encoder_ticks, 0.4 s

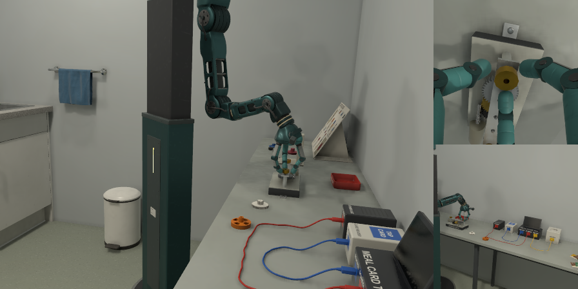R joints 78 2 105 9 -68 167, 171 -366 100, 0 0 -100, -41 91 -1, 36, tips 0 -27 153, 22 13 152, -23 13 152. Torso joints 792. Base. Camera -785 -1303 453, 56 80 -21, 83 -56 4
2939,2070,3246,2146,1277,3952,36,0,-27,153,22,13,152,-23,13,152,792,0,0,2048

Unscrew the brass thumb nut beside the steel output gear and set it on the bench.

2942,2069,3246,2155,1272,3940,19,0,-19,152,16,9,152,-16,10,152,792,0,0,2048
